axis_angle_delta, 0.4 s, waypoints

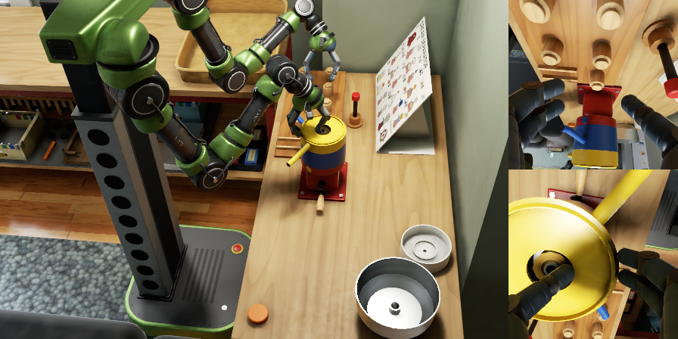R 460 71 978, -1 -1 -100, -97 -25 1, 41, tips 0 -27 144, 12 31 147, -12 32 146. L 470 413 911, 1 -59 -81, 100 0 1, 55, tips 0 37 146, 12 -36 146, -12 -36 147. Base. Camera 614 -1252 2190, -17 68 -72, 98 16 -9

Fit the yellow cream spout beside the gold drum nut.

right position: 0.5 -0.3 2.1; rotation: -0.26 0.09 -0.96 0.4; gripper: 5.9; thumb: 0.0 -1.3 0.2; index: 0.0 0.5 0.0; middle: 0.0 0.3 0.0
left position: 0.0 0.0 0.0; gripper: 5.6; thumb: 0.0 0.0 0.0; index: 0.0 0.0 0.0
base: 0.0 0.0 0.0
